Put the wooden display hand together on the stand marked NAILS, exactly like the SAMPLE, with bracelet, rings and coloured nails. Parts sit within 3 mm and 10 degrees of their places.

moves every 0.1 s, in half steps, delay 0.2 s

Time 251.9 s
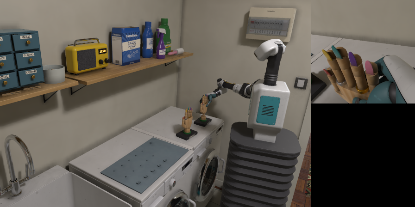C521 R610688747467570437409496542023t515528624i521566626m504565625r487562622l472562609e674637695

Rt500519494i500488496
hold
hold
Rt500521494r501496499
Rt501522493i500488496m500494498
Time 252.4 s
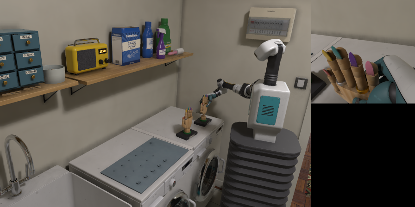C521 R610688747467570437409496542023t515527624i521565626m504565625r487562622l472562609e674638695

R500492491
R500492488
hold
R501494494
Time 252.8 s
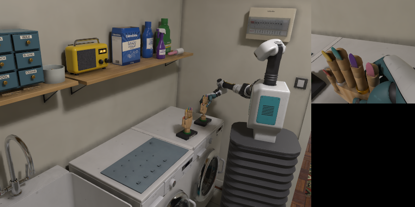C521 R610688747467570437409496542023t515527624i521565625m504564625r488563622l472562609e674638695

hold
hold
R502498496498504499500
R502500496497508501500
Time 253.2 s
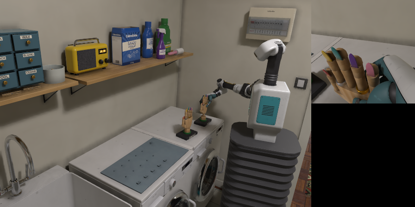C521 R610688747467570437409496542023t515527624i521565625m504564625r488563622l472562609e675638695

R502502496497506501500
R503502495
R500506496
R498510495
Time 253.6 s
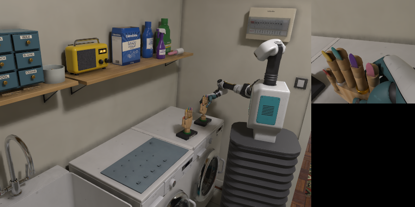C521 R610689747465569437411496545023t515527624i521565625m504564625r488563622l472562609e675638695

R497510494
R498510495
R498510495
R499510493
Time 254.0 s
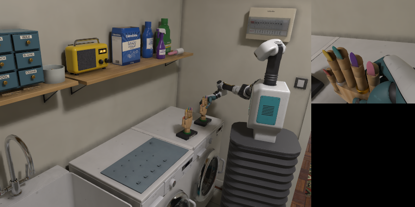C521 R610692748465569437411496545023t515527624i521565625m504564625r488562622l472562609e672640695

hold
hold
R499498493
hold
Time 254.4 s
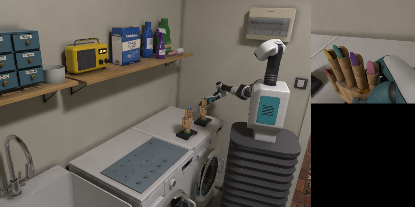C521 R610695748465569437411496545023t516527624i522565625m504564625r488562622l472562609e668640695

hold
Rt500517495i499491497m500496498r500497499
Rt500506498i500497499m500499499r500499500
Rt500499500i500501500m500501500r500501500l500501500
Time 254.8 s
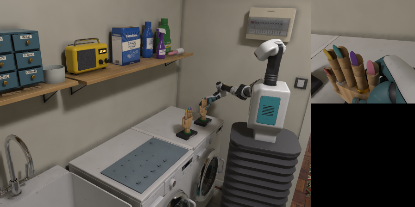C521 R610695748465569437411496545023t516527624i522565625m504564625r488562622l472562609e667640695

Rt500497500i500503500m500503500r500504500l500504500
Rt500496500i500505500m500505500r500505500l500506500
Rt499490500i500511500m500511500r500510500l500512501
Rt499491500i500507500r500510500l500512500
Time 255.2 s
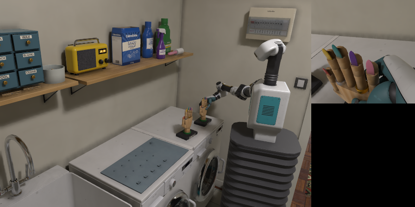C521 R609695748465569437411496545028t516524624i521568625m504566625r488565622l472564609e667640695

Rr500508500l500509500
Rt500499500
Rt500502500
hold
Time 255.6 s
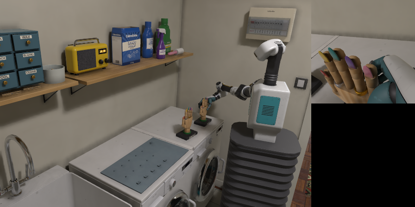C521 R609695748465569437411496545046t515515624i521576625m504576625r488575622l472577609e667640694

hold
R502482492
R502468492
R503442495
R504420497
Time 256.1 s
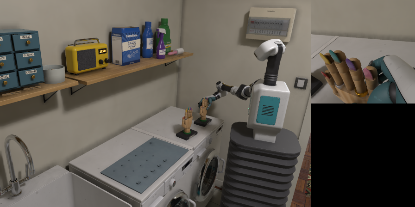C521 R609693748465569437411496545044t515517624i521576625m504577625r488576622l472578609e668640695

R507408499
R507408499
R508408502
R510408507
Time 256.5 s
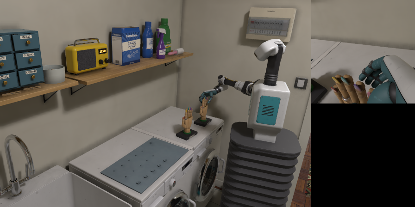C521 R610676749465569437411496545044t515517624i521576625m504577625r488576622l472578609e679631697

R511408508
R511414508
R511428506
R508446502
